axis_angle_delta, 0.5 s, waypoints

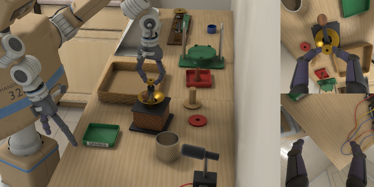R 349 -150 200, 27 11 -96, 94 -26 24, 126, tips 0 -74 146, 0 74 147. L 419 274 193, 0 0 -100, -99 -11 0, 23, tips 0 20 145, 0 -20 146. Base. Camera 1130 -925 1025, -45 71 -54, 86 52 -3

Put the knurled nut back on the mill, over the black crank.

right position: 0.0 0.0 0.0
left position: -0.1 0.0 -0.7; gripper: 0.8; thumb: 0.0 -1.6 -0.6; index: 0.0 2.3 -0.9
base: 0.0 0.0 0.0
